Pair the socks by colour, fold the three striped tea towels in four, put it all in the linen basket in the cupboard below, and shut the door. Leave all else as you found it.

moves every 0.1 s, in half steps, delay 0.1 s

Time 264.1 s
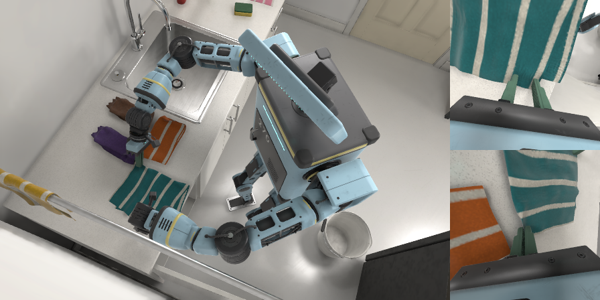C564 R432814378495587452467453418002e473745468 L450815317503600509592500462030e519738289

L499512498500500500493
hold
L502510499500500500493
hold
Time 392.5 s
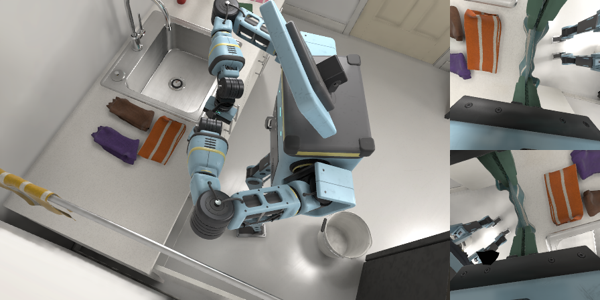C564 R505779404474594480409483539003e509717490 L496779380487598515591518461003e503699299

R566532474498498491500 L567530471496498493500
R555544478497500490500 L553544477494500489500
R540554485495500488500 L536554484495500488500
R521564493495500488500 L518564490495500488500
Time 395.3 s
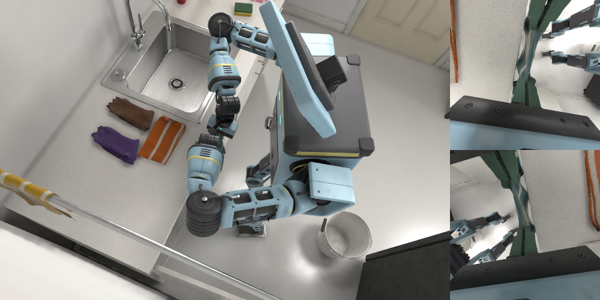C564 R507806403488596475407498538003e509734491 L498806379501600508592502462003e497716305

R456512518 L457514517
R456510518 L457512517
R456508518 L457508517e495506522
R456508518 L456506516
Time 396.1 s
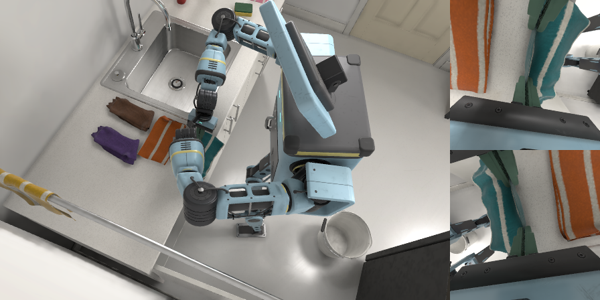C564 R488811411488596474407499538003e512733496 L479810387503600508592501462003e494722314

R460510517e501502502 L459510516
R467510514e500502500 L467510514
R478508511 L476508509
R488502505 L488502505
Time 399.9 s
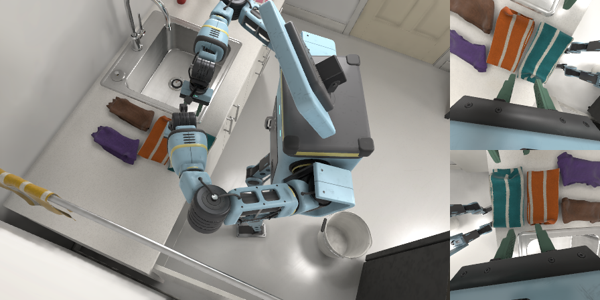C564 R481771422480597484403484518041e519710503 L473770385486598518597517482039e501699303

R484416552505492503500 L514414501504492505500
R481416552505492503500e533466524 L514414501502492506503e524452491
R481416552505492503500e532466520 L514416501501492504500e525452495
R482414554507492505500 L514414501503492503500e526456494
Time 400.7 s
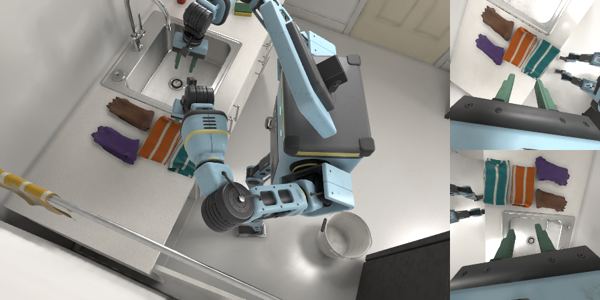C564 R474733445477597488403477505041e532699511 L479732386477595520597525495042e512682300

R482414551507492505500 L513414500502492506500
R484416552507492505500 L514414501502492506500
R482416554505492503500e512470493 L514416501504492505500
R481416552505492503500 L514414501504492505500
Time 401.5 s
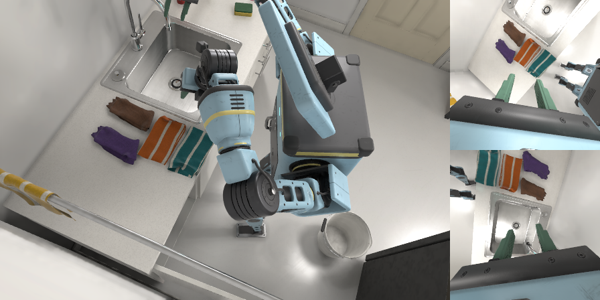C564 R466695469472596493404472491044e535686506 L486693386467592522594532508042e524666303

R481420552505492503500e505452462 L513418500501490504500e526472522
R481418549507494505500e499452454 L513418503504492505500e526472522
R486434540505494503500e494464458 L510434502504494505500
R489456527504496502500 L507456499503496503500
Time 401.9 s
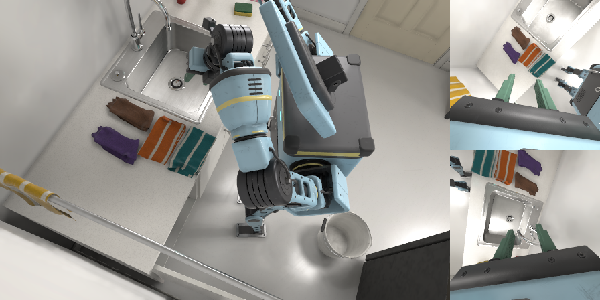C564 R462679479471595494406470485044e535676497 L488676387463590522593535514042e530660308

R493480514 L503478500
R498492504501500502500
hold
hold
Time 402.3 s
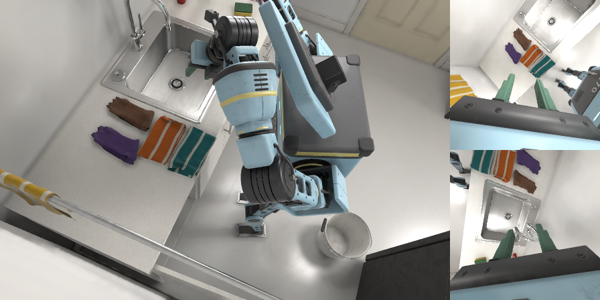C564 R462676481470595495406470484044e534675495 L489674387462590522592535515042e530660309

hold
hold
L497500500
L494500499
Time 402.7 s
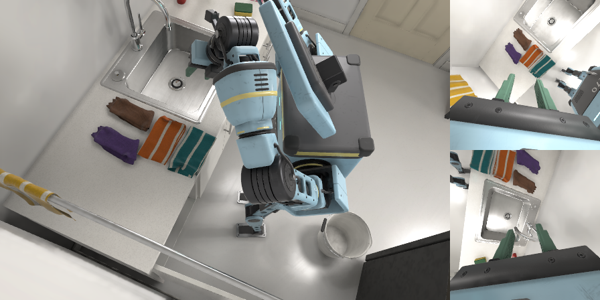C564 R462676481470595495406470484044e534675495 L489674387462590522592535515042e530660309

L492500499
hold
hold
hold
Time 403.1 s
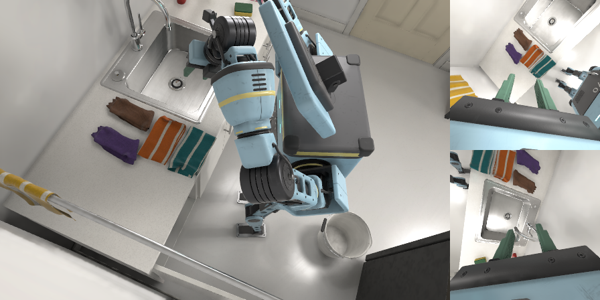C564 R462676481470595495406470484044e534675495 L488674387462590522592535515042e530660309

B500500501
B502500506
B505501514
B508502524
L495500497500498500500 B511503534
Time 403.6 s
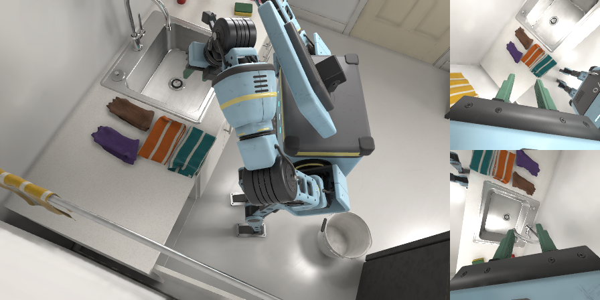C564 R456676476470595494407470480044e528675493 L486673383461590520592535519042e531660307

B513503543
L499500498 B516504551
R500500500 B518504558
B520505564
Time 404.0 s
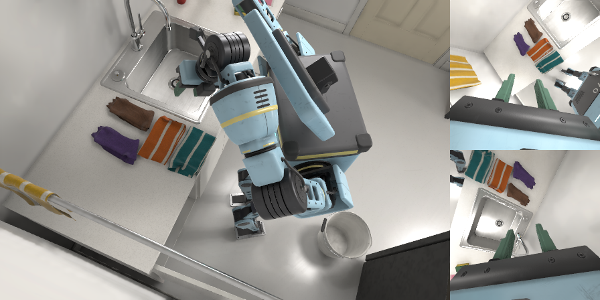C564 R438676455472595489411470466044e506675482 L481673367458590514587535533042e537660299

B522506570
B523506574
B524506578
B525507580
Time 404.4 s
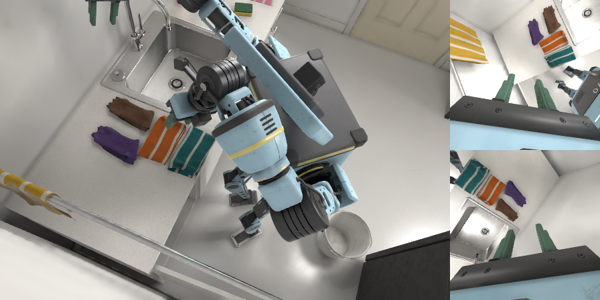C564 R416676418475595483421470447044e477675461 L478674343456590504578535552042e548660289

B525507580
B525506579
B524506578
B523506576
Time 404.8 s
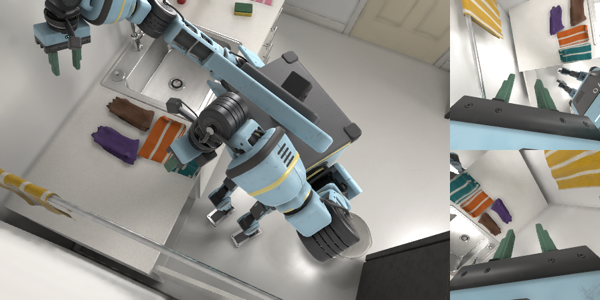C564 R403676375480595478436470430044e451675431 L481674316457590494563535569042e562660282

B522506571
B521505565
B519505559
B516504552
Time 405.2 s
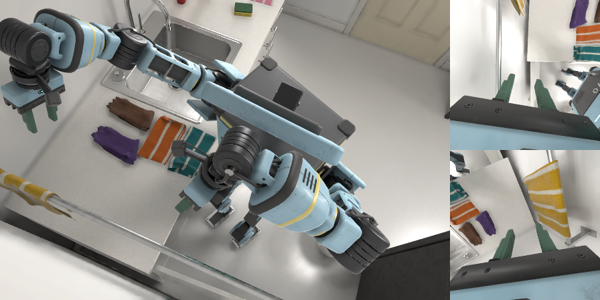C564 R400676337485595474451470418044e436675401 L489674295459590485548535581042e575660278

B514503544
B511503535
B508502527
B505501517
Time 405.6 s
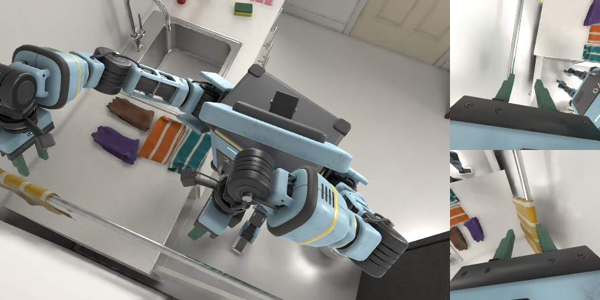C564 R402676316488595473461470413044e431675384 L495674285461590481538535585042e582660277

B502500507
R500500503
hold
hold
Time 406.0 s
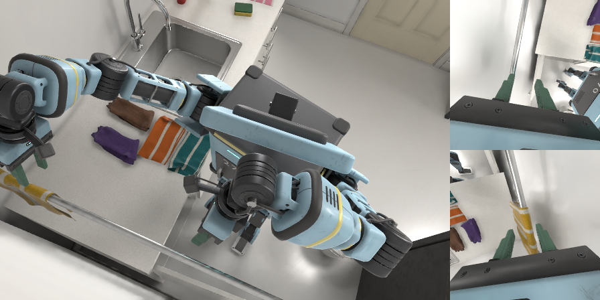C564 R402676314488595472462470413044e430675382 L495673284461590480537535586042e583660277

hold
hold
hold
hold
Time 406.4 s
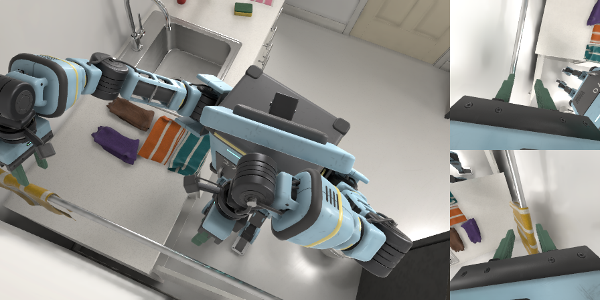C564 R402676314488595472462470413044e430675382 L495674284461590480537535586042e583660277

R503502497
R508508491498498501500
R506520482
R502532477500498500500
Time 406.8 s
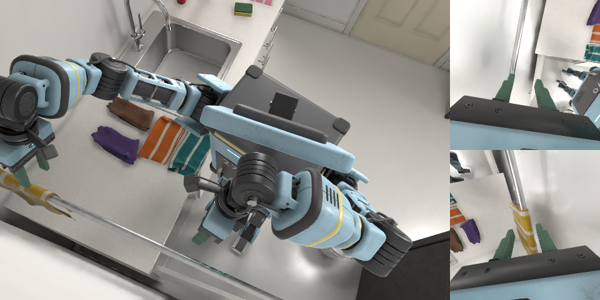C564 R403678312488595472463469412044e429676382 L495673284461590480537535586042e583660277

R499538477502498499500
R496540483
R496540485 L500500500
R495540488
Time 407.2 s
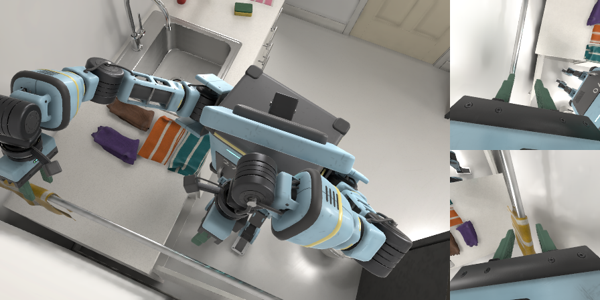C564 R403687308488595472463470412044e426680382 L495674284461590480537535586042e583660277

R498532491
R498522494
R499512498
R500504500
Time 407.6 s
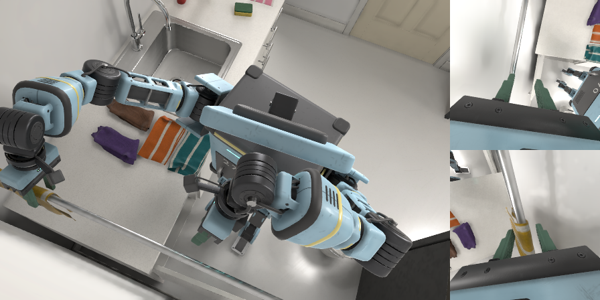C564 R402692306488595472463470412044e424683383 L495674284461590480537535586042e583660277

hold
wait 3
R499500498
R496498495
hold
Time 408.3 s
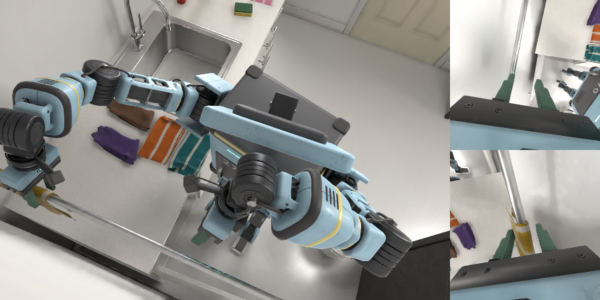C564 R402692306488595472463470412044e424683383 L495674284461590480537535586042e583660277

hold
hold
R500500500500500500491
hold
hold
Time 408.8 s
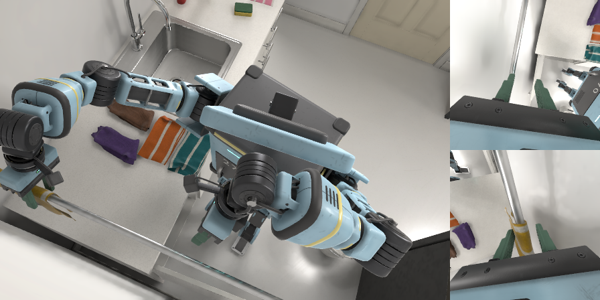C564 R402692306488595472464470412035e424683382 L495674284461590480537535586042e583660277

hold
R500500500500500500491
hold
R498500501500500500492
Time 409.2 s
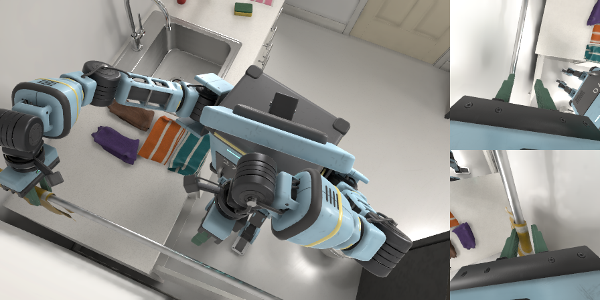C564 R402692306488595472464470412026e424683382 L495674284461590480537535586042e583660277

R500500503
hold
R499500496500500500497
hold
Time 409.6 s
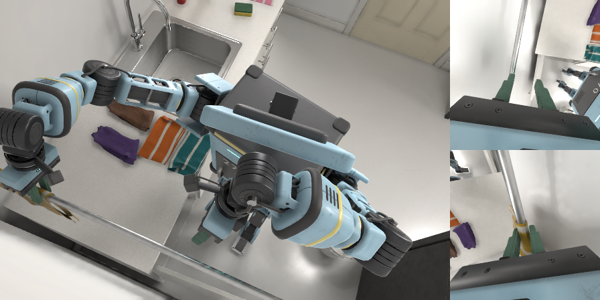C564 R402692306489596473463470412019e424683383 L495674284461590480537535586042e583660277

hold
R499500496498500501496
R499500496498500501509
hold
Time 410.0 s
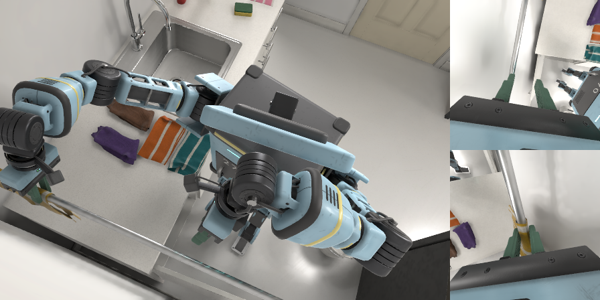C564 R402692306488595472464470412019e424683383 L495674284461590480537535586042e583660277

hold
hold
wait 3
R509500492e504492502
R523500487
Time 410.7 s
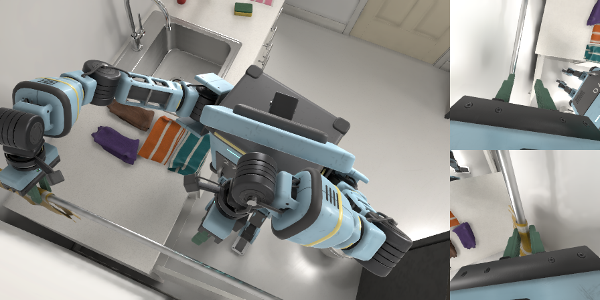C564 R402692306488595472464470412019e424683383 L495674284461590480537535586042e583660277

R537500482
R546500477
R551500476
R549500478
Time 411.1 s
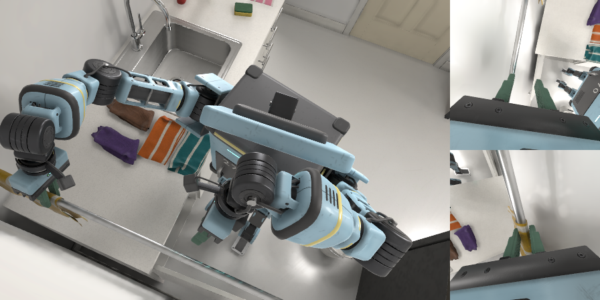C564 R410692303488595472464470412019e425682382 L495674284461590480537535586042e583660277

R549500478
R549500478
R549500478e513488487
R551502476e514488486
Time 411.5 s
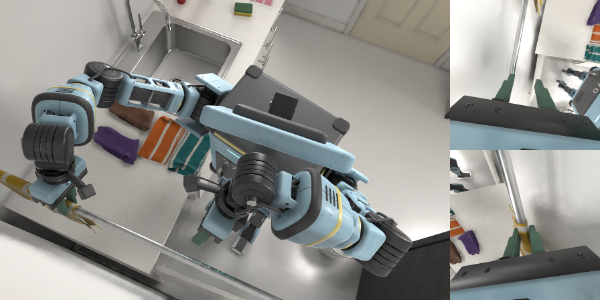C564 R420692299488595472464470412019e427680379 L495674284461590480537535586042e583660277

R549500478e513490484
R547502479e512492483
R547502479e513490481
R547500479e515490480
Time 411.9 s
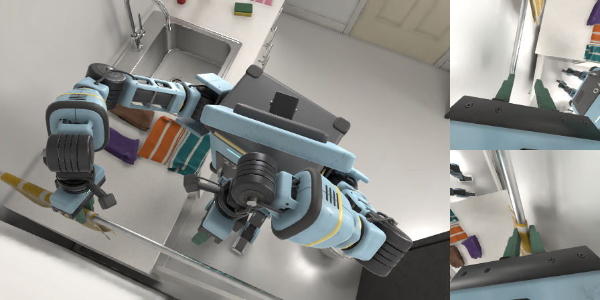C564 R431692294487595472464469412019e430678375 L495674284461590480537535586042e583660277

R550500479500498497500e516490479
R549500481
R547502479500500500500
R547502479
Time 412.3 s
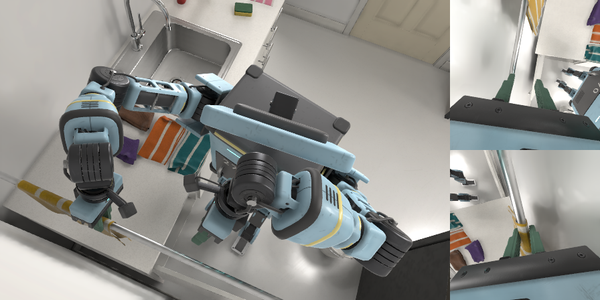C564 R441692290489595472464470412019e433676371 L495674284461590480537535586042e583660277

R549500481
R549502481
R549502481
R549502481
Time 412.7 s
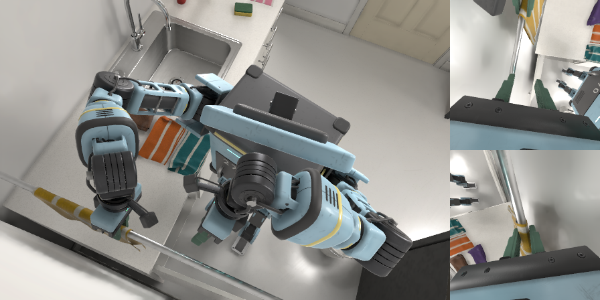C564 R451692286488595472464469412019e438674366 L495674284461590480537535586042e583660277

R549502481e525488480
R546502483e526488481
R538500487e520492483
R526502491e514496489
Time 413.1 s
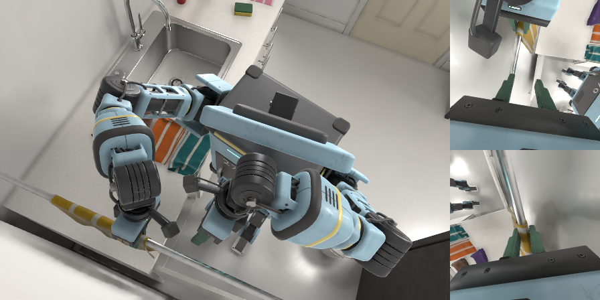C564 R461692281488595472464469412019e443672361 L495674284461590480537535586042e583660277

R512502495
hold
hold
hold
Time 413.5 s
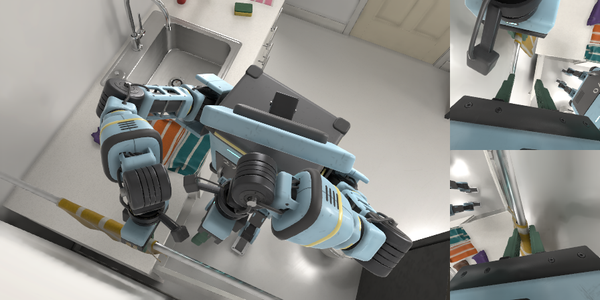C564 R464692280488595472464469412019e444672361 L495674284461590480537535586042e583660277

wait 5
R501500502502500499512
R501498502502500499525
R501496502500500500500
R500492503
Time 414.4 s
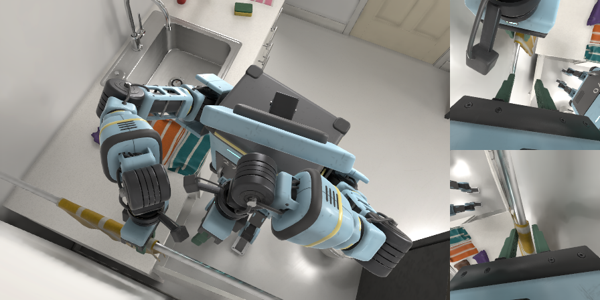C564 R464692281489595472464470412043e444672360 L495674284461590480537535586042e583660277

R499476508 L501496502
R499460514 L501494502498500501500
R494456518 L502498499
R484462521499498498500 L496504493500500500500
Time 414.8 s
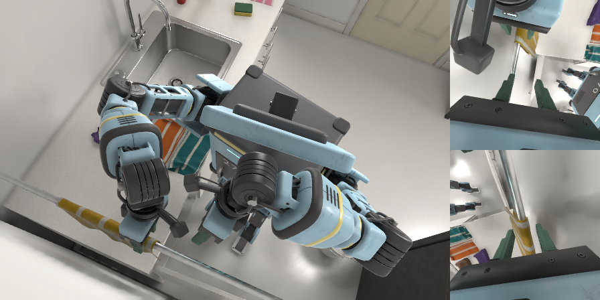C564 R464685283488595472464470412044e446669361 L495673284460589479537536586042e583660278

R467476520498498494500 L485508489503498497500
R451492519496498493500 L474510490503498495500
R437500524496498493500e464512532 L462510492503498495500
R428498529496498493500e464514538 L454510494502498496500
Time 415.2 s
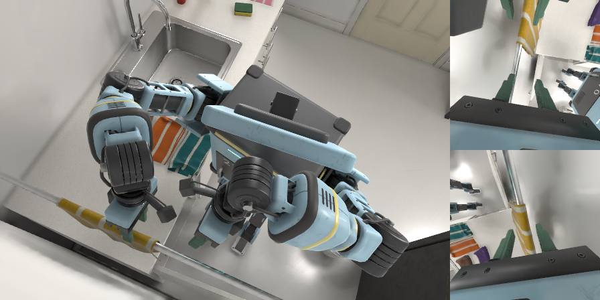C564 R456681287493595470464470412044e440671367 L492675282463591481537534587042e578661278

R426496530496496493500e464518535 L451510497502498496500
R425498531498496491500e466520531 L448510499503498497500
R426500530496498493500e470518530 L444512502503498497500
R428500529 L443514503
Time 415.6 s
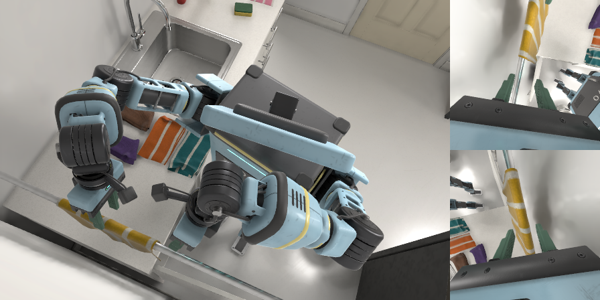C564 R439681294500595468464470412044e433675374 L481677281466592482536530588042e565662282

R430500529499500498500 L441514510
R435504525 L441516513
R448502519 L449514511
R465500514 L464510509
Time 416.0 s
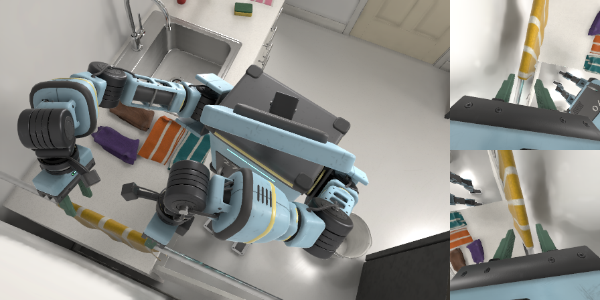C564 R425681300501594467463470412044e429678378 L468680284467593482537530588042e553666288

R484500506 L483506504
hold
R502500499
hold
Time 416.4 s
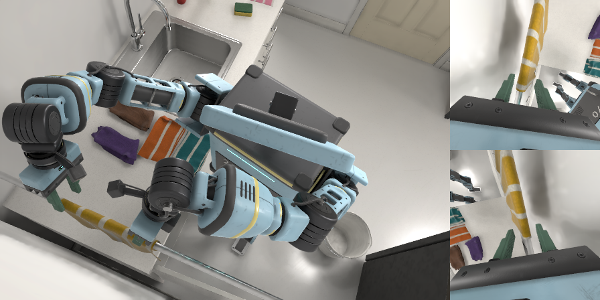C564 R422681301501594467464470412044e429678378 L465681284466592482536530588042e551666289

hold
hold
L500498503
hold
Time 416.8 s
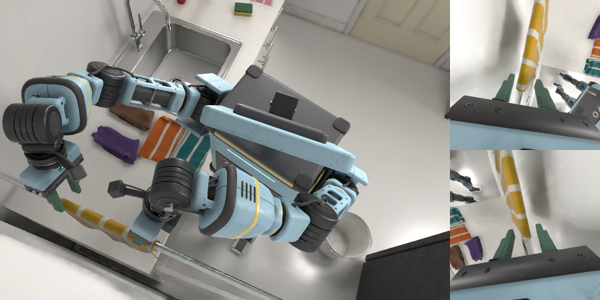C564 R421681301501594467463470412044e428678378 L464681284466592482536530588042e551666289

hold
hold
R499506498 L495506497
R496514495502498499500 L492514494502500499500
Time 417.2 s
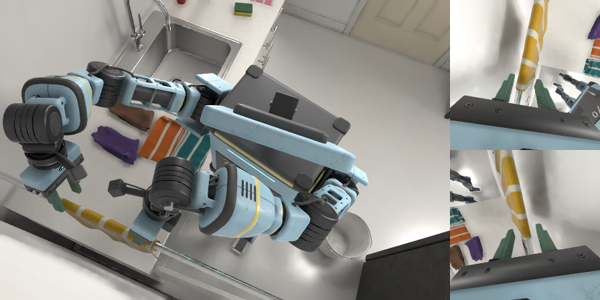C564 R422682301501594467464470412044e428679378 L464681285466592482536530588042e551666289

R493522495 L491522489
R494528492e492510506 L490526488e499506493
R494530492 L493530488
R496528493 L497530490
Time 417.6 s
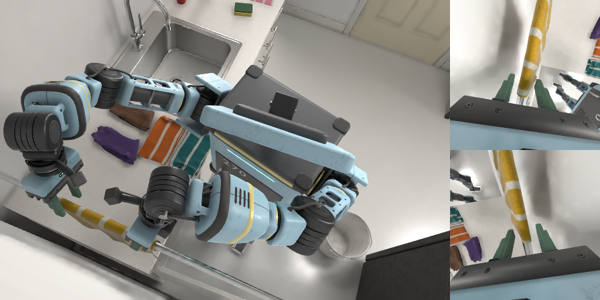C564 R420687300502595468464471411044e426681379 L462687282467593483536529588042e551668287

R498524494 L498526491
R498518494 L499518496
R497510497
L500502500
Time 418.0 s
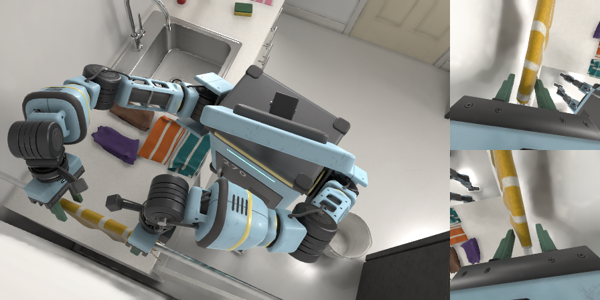C564 R420692298502595468464471411044e425683379 L462691281467593483536529588042e552669284

hold
hold
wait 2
R500500500502500499496 L500500500502500499496
hold
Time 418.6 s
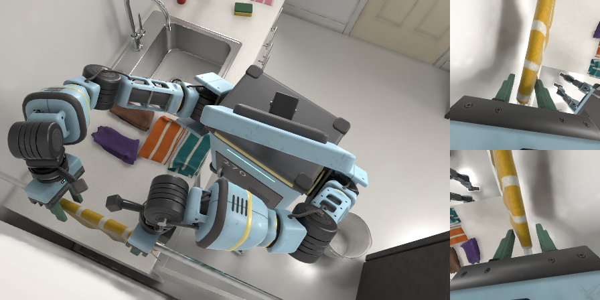C564 R420692299502595468464471411044e425683379 L462691281467593483536529588042e551669284

R500500500500500500496 L498500501500500500496
hold
R500500500500500500496 L501500502500500500496
hold
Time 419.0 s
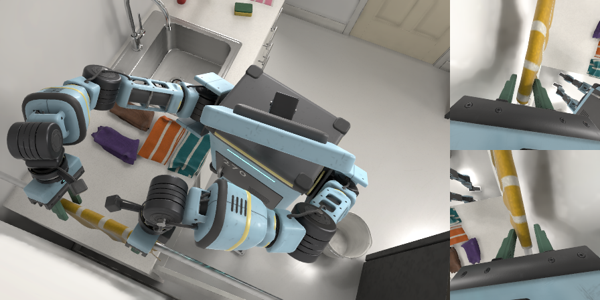C564 R420692299502595468464471411033e425683379 L462691281467593483536529589030e551669284

R502500499500500500496 L500500500500500500496
hold
R500500500500500500496 L500500500500500500496
hold
